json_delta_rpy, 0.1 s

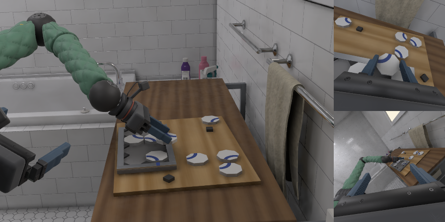R 628 -50 1151, 8 99 -10, 91 -11 -41, 110. L 723 473 919, 75 24 -61, 30 -95 0, 59. Base. Camera 970 -573 1404, -21 91 -36, 98 21 -4

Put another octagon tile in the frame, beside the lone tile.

{"right": {"position": {"x": 0.4, "y": 0.1, "z": -0.2}}, "left": {"position": {"x": -17.0, "y": -16.3, "z": -2.0}, "grip": 0.46}}
